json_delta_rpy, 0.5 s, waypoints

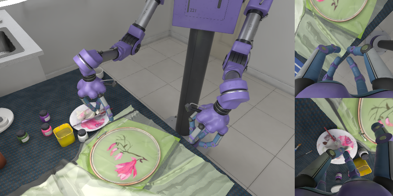R 639 -412 115, 0 -1 -100, 93 -38 0, 0, tips 0 -10 182, 115 0 177, 0 8 182, -116 0 177. L 690 100 144, 6 -29 -96, -56 -80 21, 35, tips 0 27 179, 27 0 179, 0 -27 179, -26 0 179. Camera 1280 70 844, -72 -23 -66, -32 95 1

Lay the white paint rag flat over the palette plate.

{"right": {"position": {"x": 2.3, "y": 4.6, "z": -13.2}, "thumb": {"thumb_x": 0.0, "thumb_y": 19.2, "thumb_z": -10.9}, "index": {"index_x": 0.5, "index_y": 0.0, "index_z": -0.3}, "middle": {"middle_x": 0.0, "middle_y": -23.3, "middle_z": -13.8}, "ring": {"ring_x": -0.6, "ring_y": 0.0, "ring_z": -0.2}}, "left": {"position": {"x": -0.7, "y": 0.1, "z": -0.3}, "thumb": {"thumb_x": 0.0, "thumb_y": -0.5, "thumb_z": -0.2}, "index": {"index_x": 0.4, "index_y": 0.4, "index_z": -0.2}, "middle": {"middle_x": 0.0, "middle_y": 0.3, "middle_z": 0.0}, "ring": {"ring_x": 0.1, "ring_y": 0.2, "ring_z": -0.4}}}
